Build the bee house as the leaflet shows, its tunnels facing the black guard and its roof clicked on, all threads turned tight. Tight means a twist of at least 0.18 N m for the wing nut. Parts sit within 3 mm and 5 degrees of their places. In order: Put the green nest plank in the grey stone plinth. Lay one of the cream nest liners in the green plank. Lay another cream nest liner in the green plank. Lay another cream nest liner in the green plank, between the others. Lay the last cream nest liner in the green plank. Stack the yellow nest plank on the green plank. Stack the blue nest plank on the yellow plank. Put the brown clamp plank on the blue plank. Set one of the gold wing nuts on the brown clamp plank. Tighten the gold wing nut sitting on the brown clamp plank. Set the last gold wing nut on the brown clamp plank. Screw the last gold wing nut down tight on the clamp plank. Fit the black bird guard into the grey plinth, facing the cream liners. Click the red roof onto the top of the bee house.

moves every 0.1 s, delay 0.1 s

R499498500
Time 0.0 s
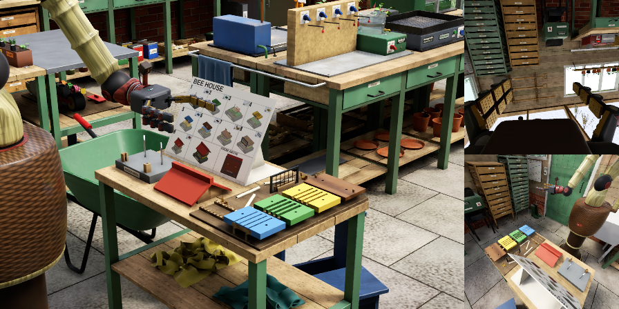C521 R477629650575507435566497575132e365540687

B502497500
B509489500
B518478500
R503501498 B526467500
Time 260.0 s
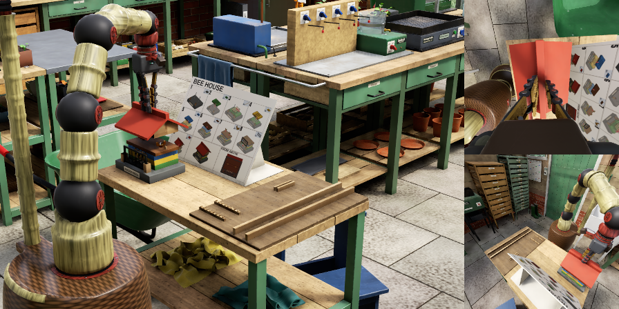C521 R428677824501600499574500567015e408597722

R495511505
hold
hold
hold
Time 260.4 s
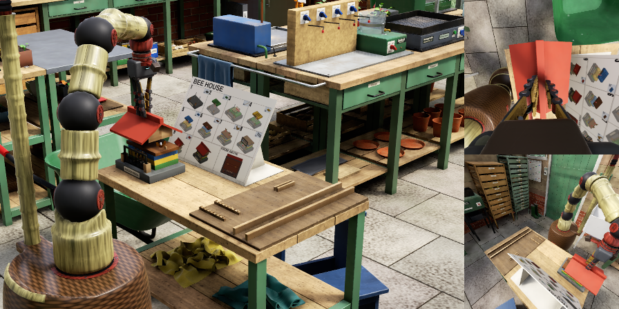C521 R425683829500600500574500567015e407599726

R500499499
hold
hold
R501498498
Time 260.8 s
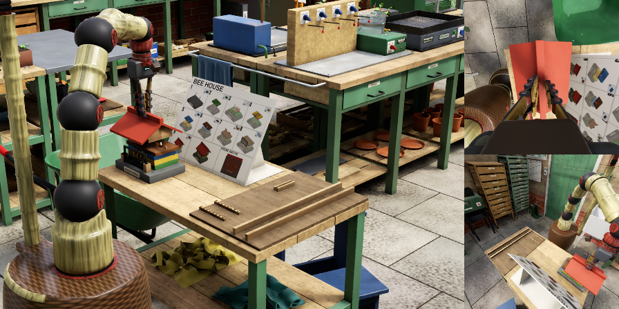C521 R425683829500600500574500567015e407599726

hold
hold
hold
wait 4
R505498492
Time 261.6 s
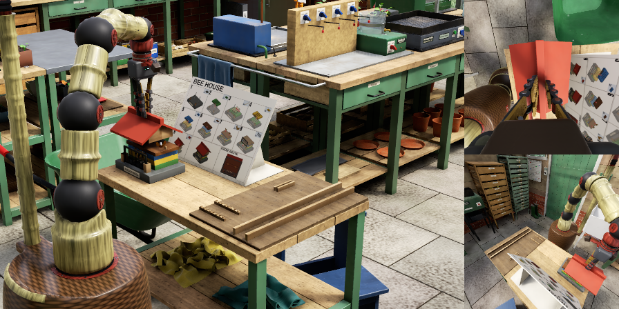C521 R425683829500600500574500567015e407599726

R510499486
R513499482
R512499484
R508503489
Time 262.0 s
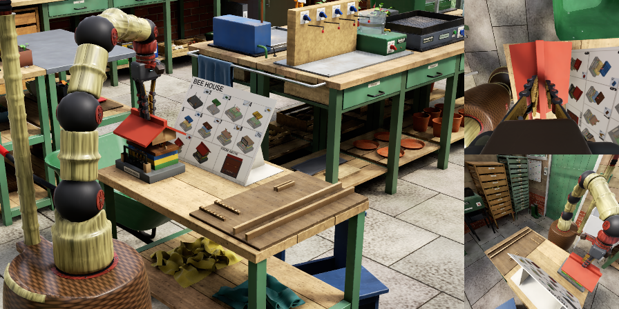C521 R429684824500600501574500567015e408597723

R503505494
R500504497
hold
hold
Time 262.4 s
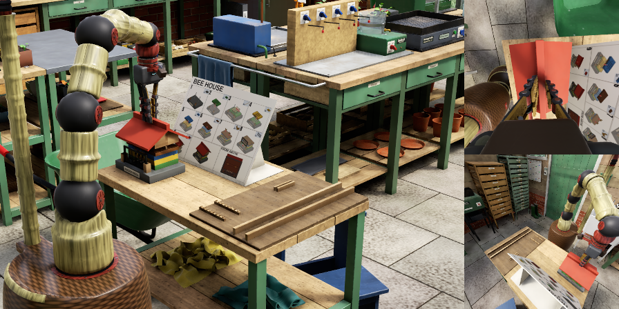C521 R430686822500600500574500567015e409597721

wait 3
R500500499
R500501499
R500503498
R500502498
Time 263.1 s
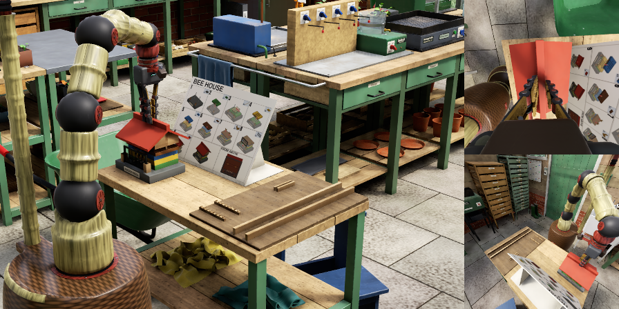C521 R430687822500600500574500567015e409597721

R500502498
R500502499
R500503499
R500502499
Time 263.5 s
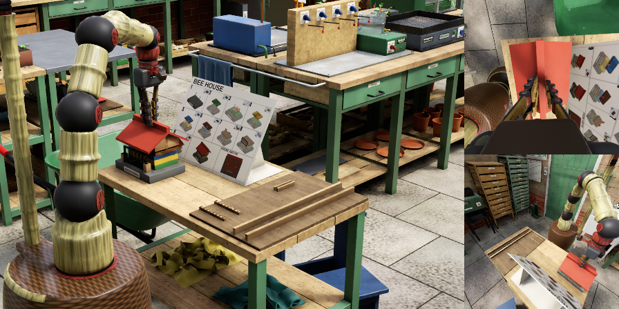C521 R430689822500600500574500567015e409597721

R500500498
R500498498
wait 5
R499500498
R499503498
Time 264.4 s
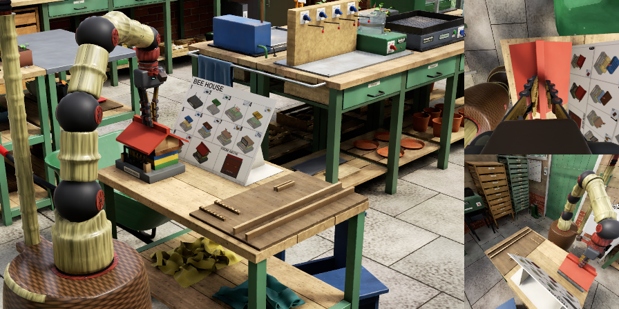C521 R431689822500600500574500567015e409597722

R499505498
R499507499
R499508499
hold
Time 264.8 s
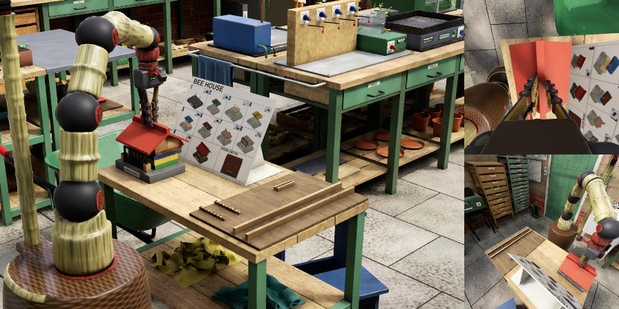C521 R430689822500600500574499567015e409598722

hold
R500510498
R500512498
R499513498
R499514498
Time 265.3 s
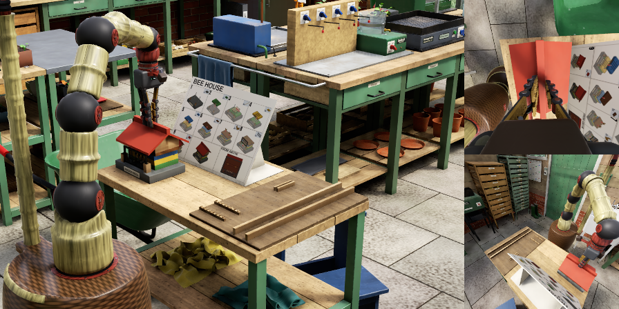C521 R431690822500600501574499567015e409598722

R499515498
hold
hold
R499512498
R499509498
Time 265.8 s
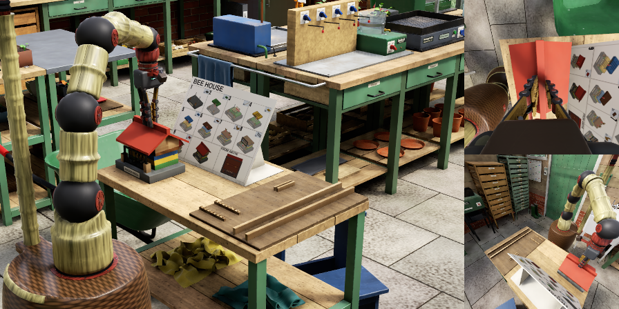C521 R431690822501600501574499567015e409598722

R499506498
R499503498
R499500498
R499497498
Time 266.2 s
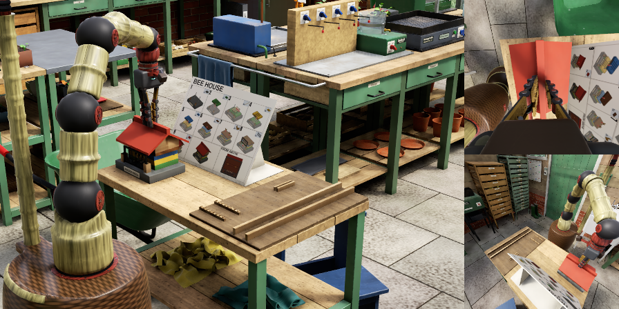C521 R431690822500600501574499567015e409598722

hold
hold
R499496498
hold
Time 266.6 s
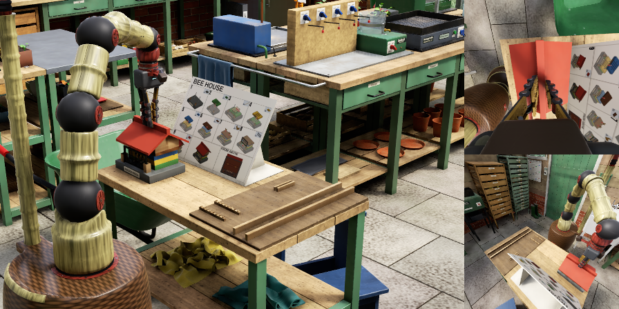C521 R431690822500600501574500567015e409598722

hold
R499497498
R499499498500500500514
hold
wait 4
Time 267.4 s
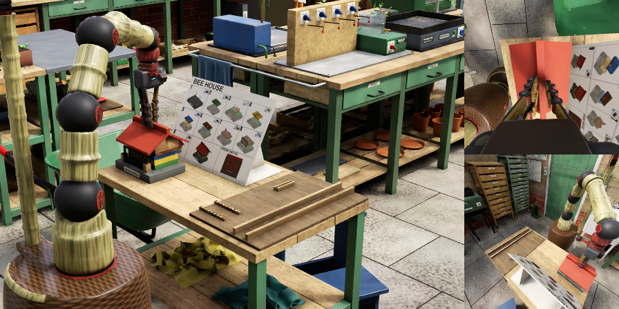C521 R430690822500600501574500567018e409597721

hold
hold
R500496499
R500487499501500500500
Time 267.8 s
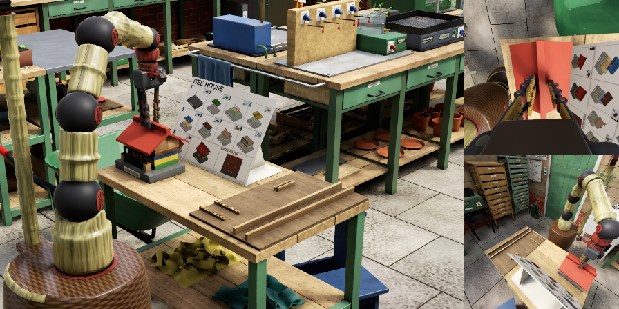C521 R430690822500600500574500567030e409597722

R500476498502500500500
R499468494508500498500
R498467491513500497500
R497469488517500496500
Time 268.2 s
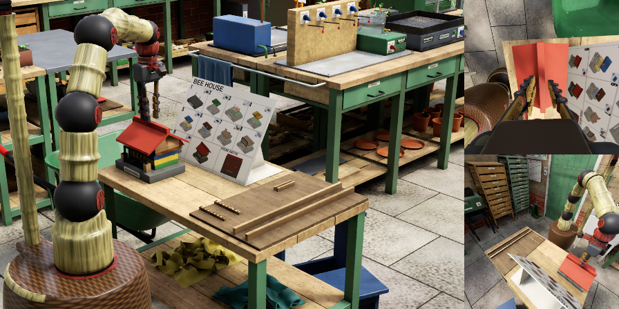C521 R430683822501600505574496567030e408595717

R498473488518500496500
R498476489518500496500
R498476490518500496500
R498476490518500496500
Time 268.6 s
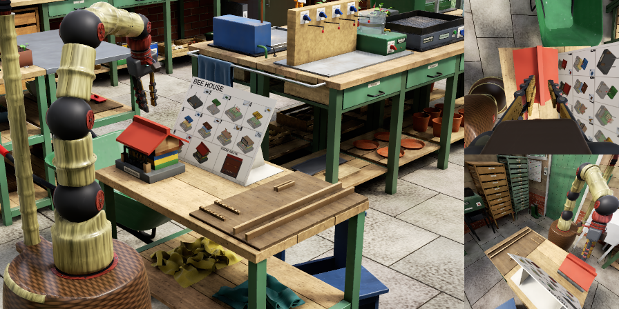C521 R429672818506596529573476564030e403589697

R498477490516500496500
R498481491513500497500
R499486494509500498500
R500492497505500499500
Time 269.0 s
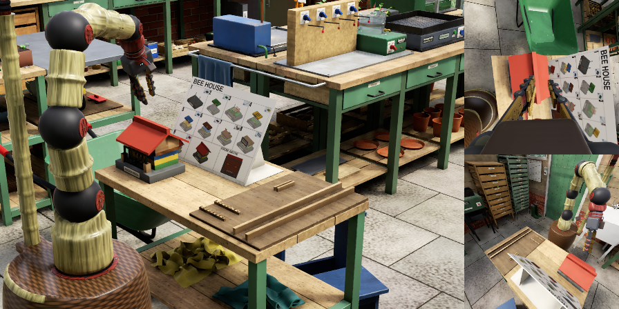C521 R429663814510586549572459557030e400587679

hold
hold
R499499498
hold
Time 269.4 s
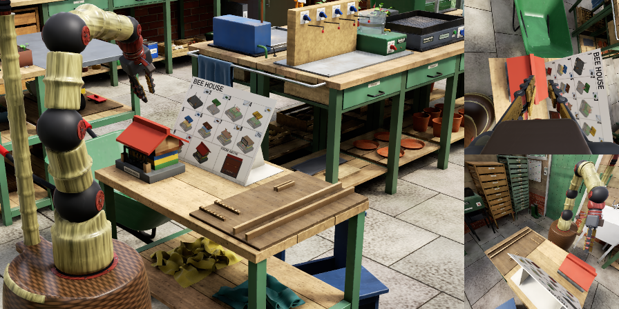C521 R429662814511584553571456555030e399587676

hold
hold
hold
hold
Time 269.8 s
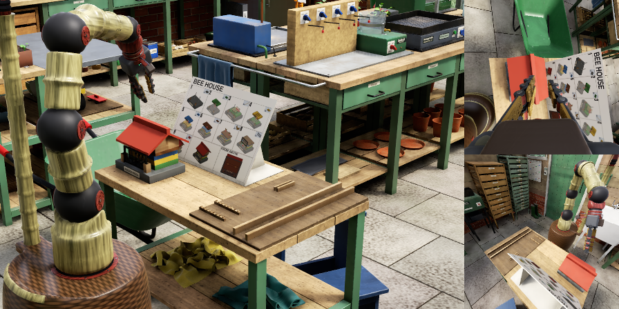C521 R428662814511584553571456555030e399587676

hold
hold
hold
hold
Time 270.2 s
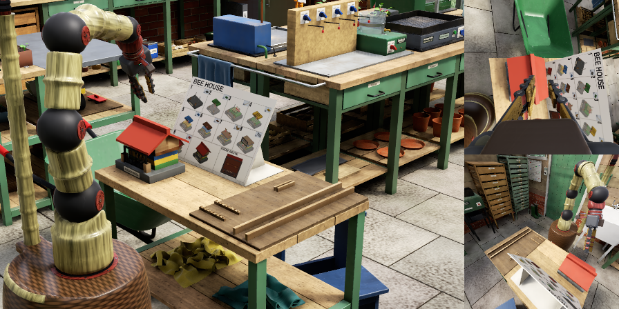C521 R428662814511584553571456555030e399587676

hold
hold
hold
hold
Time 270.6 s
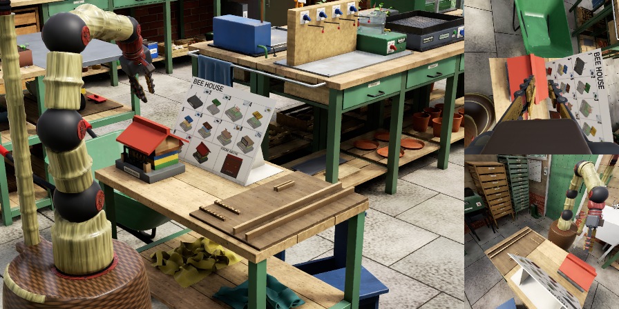C521 R428662814511584553571456555030e399587676

done
